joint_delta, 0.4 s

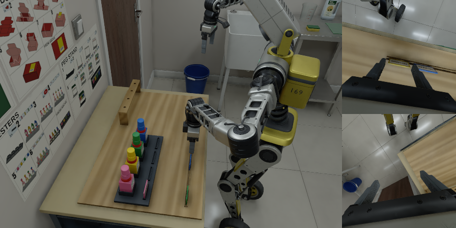R joints 132 32 -109 103 -55 87 -115, 389 -109 295, 0 0 -100, 0 100 0, 110. L joints 64 93 -82 135 78 -77 62, 271 343 53, 0 0 -100, -31 95 0, 70. Torso joints 441. Base. Camera 19 1125 899, 32 -70 -64, -90 -43 2

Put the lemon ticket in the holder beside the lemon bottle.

L481490485490473524506500
